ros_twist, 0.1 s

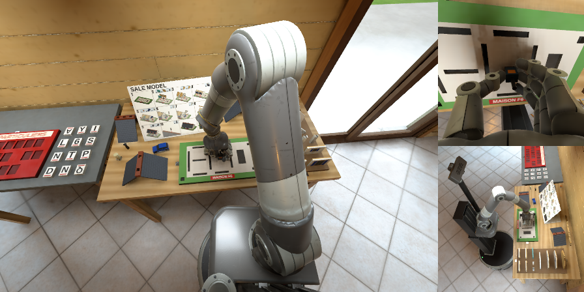R 464 165 44, 2 -14 -99, 12 -98 14, 22, tips 0 -22 175, 30 17 177, 0 23 178, -30 17 177. Base. Head 1 57. Camera 11 159 810, 55 1 -83, 2 -100 0

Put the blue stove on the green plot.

twist: {linear: {x: 0.000, y: -0.004, z: -0.033}, angular: {x: -0.02, y: 0.03, z: -0.01}}
gripper: {position: 0.007}
thumb: {thumb_x: 0.000, thumb_y: 0.000, thumb_z: 0.000}
index: {index_x: 0.000, index_y: 0.000, index_z: 0.000}
middle: {middle_x: 0.000, middle_y: 0.000, middle_z: 0.000}
ring: {ring_x: 0.000, ring_y: 0.000, ring_z: 0.000}
cmd_vel: {linear: {x: 0.000, y: 0.000}, angular: {z: 0.00}}
head: {pan: 0.00, tilt: 0.00}
